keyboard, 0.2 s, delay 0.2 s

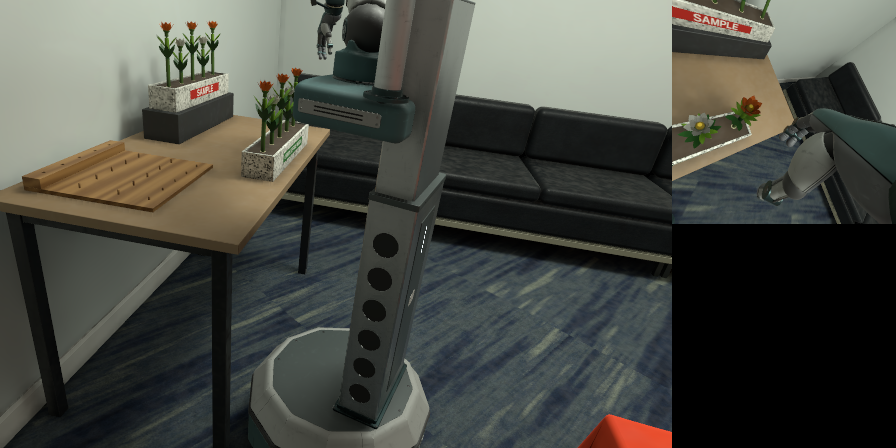R -18 161 1763, 16 95 -27, -29 30 91, 70, tips 15 4 124, 24 89 126, 7 90 125. Base. Camera 1281, 5 43 90, 99 -11 0

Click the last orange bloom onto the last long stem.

esc
